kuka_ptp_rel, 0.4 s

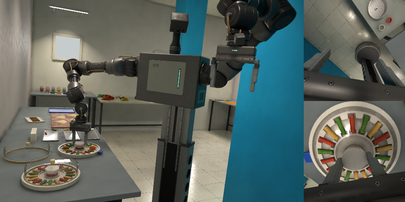R joints 78 74 -124 124 -51 -27 -77, 282 -438 54, 0 1 -100, 48 -88 -1, 56. L joints 148 40 -139 97 -80 40 132, 489 403 485, 0 0 -100, 0 -100 0, 110. Torso joints 853. Base. Camera 1261 544 509, -87 -47 -13, -49 87 9

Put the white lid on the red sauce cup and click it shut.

R: PTP_REL {A1 -0.16, A2 -0.22, A3 0.06, A4 -0.31, A5 -0.20, A6 0.20, A7 0.13}
R: GRIP(46.3)
L: PTP_REL {A1 -0.21, A2 -0.12, A3 -0.10, A4 -0.35, A5 0.06, A6 0.03, A7 -0.23}
